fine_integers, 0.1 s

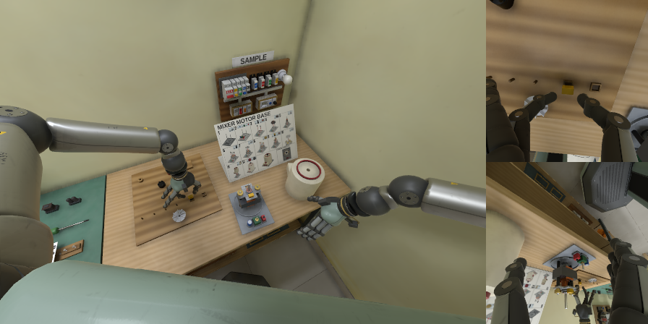R 400 -206 947, 11 46 -88, -97 25 1, 126, tips 0 -76 145, 23 74 147, 0 74 147, -23 74 146. L 466 291 892, -1 3 -100, 54 -84 -3, 32, tips 0 26 145, 23 -102 129, 0 -24 146, -23 -102 129. Base. Head 7 51. Camera 130 8 1571, 62 7 -78, 11 -99 0
39961,-20650,94745,-16653,21550,4255,12610,0,-7550,14472,2303,7393,14663,0,7374,14659,-2303,7414,14630,46636,29123,89157,-29911,-8680,37,3158,0,2550,14472,2303,-10230,12940,0,-2377,14647,-2303,-10217,12937,0,0,0,1151,8897

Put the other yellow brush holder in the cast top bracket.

39973,-20628,94754,-16654,21555,4258,12610,0,-7587,14455,2303,7438,14668,0,7448,14634,-2303,7355,14618,46666,29271,87711,-29942,-8523,54,3178,0,2543,14474,2303,-10188,12958,0,-2452,14646,-2303,-10213,12933,-1,3,2,1149,8897
